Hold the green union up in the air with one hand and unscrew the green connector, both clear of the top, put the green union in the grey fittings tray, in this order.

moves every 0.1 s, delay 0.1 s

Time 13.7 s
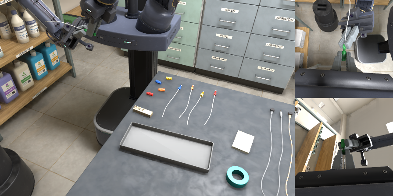C541 R452588439563450441547464581008e366565502 L457590437458588522547500589011e524509482

R502500503456494525500
R502501503455494524500
R502501502456494524500
R501501502457494524500
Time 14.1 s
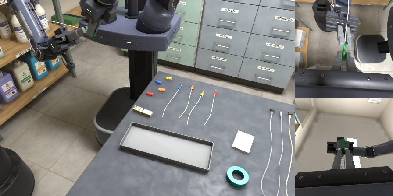C541 R453588439585450482539536585008e372563497 L457590437458588522547500588011e524509482

R501501503456494524500
R501502502456494523500
R501502502456494523500
R501502502457494523500e512472504
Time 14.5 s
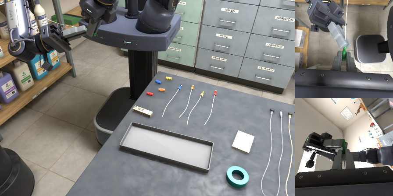C541 R453588440597482514510589545008e379554494 L457590437458588522547500588011e524509482

R501502501455494524500 L500500501
R501502501456494523500e517460512
R501502501456494524500e527449516
R500502501456493524500e532445523
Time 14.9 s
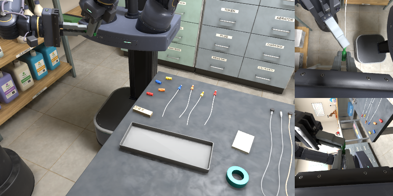C541 R453589440594528520475595480008e387537499 L457590437458588522547500588011e524509482

R499502501456493524500e534446529
R499502501455493524500e532450537
R499501501456493523500e528456541
R498501501458493522500e523464542
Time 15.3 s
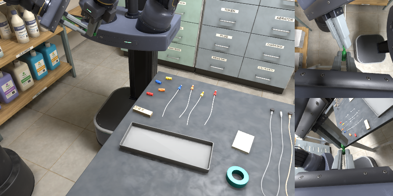C541 R452590440576565497454550427008e400516514 L457590437458588523547499588011e524509482

R498500501464494519500e517474538
R498500502471496516500
R499500502479497511500
R499500502490498505500
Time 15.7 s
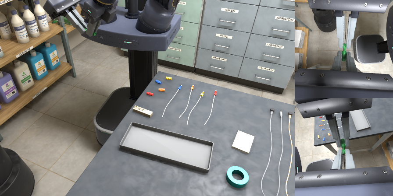C541 R451589439558574466453496412008e405508527 L457590437458588523547499588011e524509482

hold
hold
hold
R501500502501500499515
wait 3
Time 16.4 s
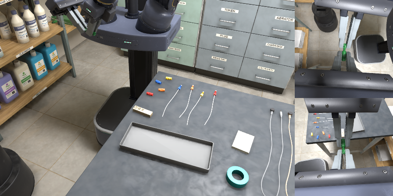C541 R451589439557574463454490411008e405507528 L457590437458588523547500588011e524509482

R500500501
hold
R501501501505500497500
R503501500516502491500
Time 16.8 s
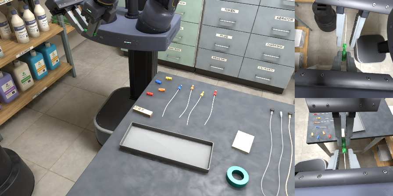C541 R451589440557574464455492411023e404508527 L457590437458588522547500588011e524509482

R504501500528504485500
R503501501538505480500
R501500502544507476500
R501500501550508473500
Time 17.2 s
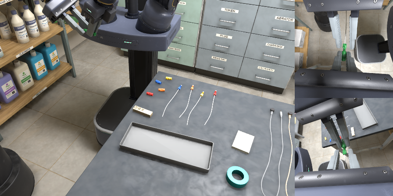C541 R452589440573568492453541422023e404516512 L457590437458588522547500588011e524509482

R501500501551507472500
R501500501552507471500
R501499502551508472500
R501499502552508472500
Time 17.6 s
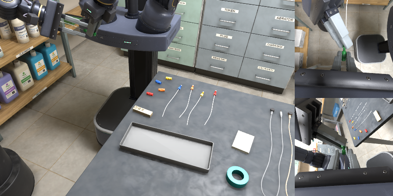C541 R453589440593529520475595479023e399535494 L457590437458588522547500588011e524509482

R500499501552508471500
R500500500552508471500
R500500500553508471500
R500499500551508472500
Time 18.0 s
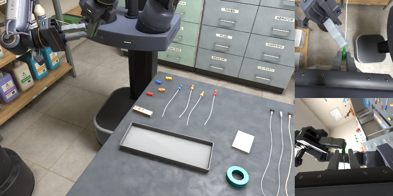C541 R453588440597477511514584552023e392548489 L457590437458588522547500588011e524509482

R499500500552508472500
R499500500552508472500
R500500500551507472500
R500501500551507472500
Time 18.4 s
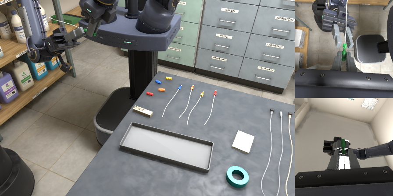C541 R452588439579447469544513589023e385551491 L457590437458588522547500588011e524509482

R500501500551508473500
R500501500551508473500
R500501500551507473500
R499502501551507473500
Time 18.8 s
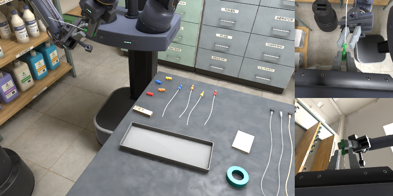C541 R452588439553462424542434562023e381543499 L457590437458588522547500588011e524509482

R499502501552508473500
R500503501552508473500
R500503501551508473500
R499503501549508474500
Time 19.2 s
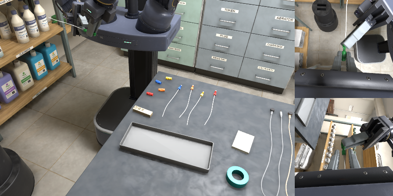C541 R452589439538510408512401494023e384523518 L457590437458588522547500588011e524509482

R499502502548508474500
R501503503544506477500
R502501503543505477500
R503499502543505476500e536481505
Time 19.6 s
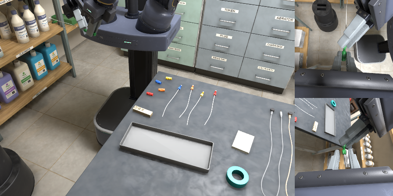C541 R452590439540554426476429434023e394510533 L457590437458588522547500588011e524509482

R502499502544506476500
R499503503548507476500
R501503503550507474500e502516459
R501503503551507473500
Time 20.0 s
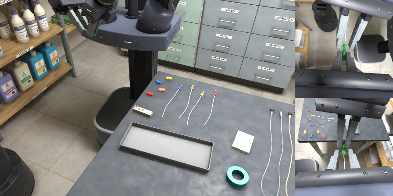C541 R452589439558573465454495411023e401510524 L457590437458588522547500588011e524509482

R500502503553507472500
R501500503552507472500
R501501503551507472500
R501501502551507472500
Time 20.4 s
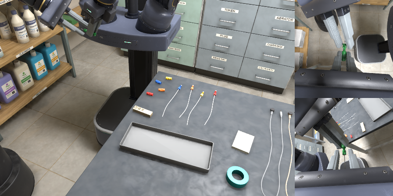C541 R452589440584554508459572444023e398526503 L457590437458588522547500588011e524509482

R502500502549507473500
R502500501543506476500
R501501501535505480500
R501501501524504486500
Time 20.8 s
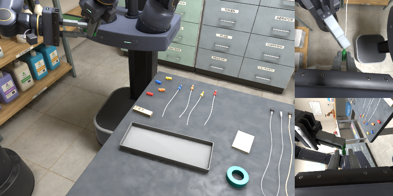C541 R453589439597510522488599507023e392542492 L457590437458588522547500588011e524509482

R501500501511502493500
hold
hold
R500501501499501502500
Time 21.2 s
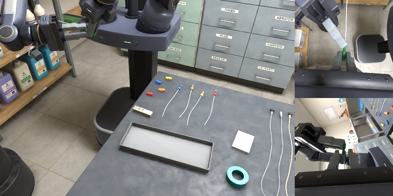C541 R453589439598498520498597523023e391545491 L457590437458588522547500588011e524509482

R500501501499501503477
hold
hold
hold
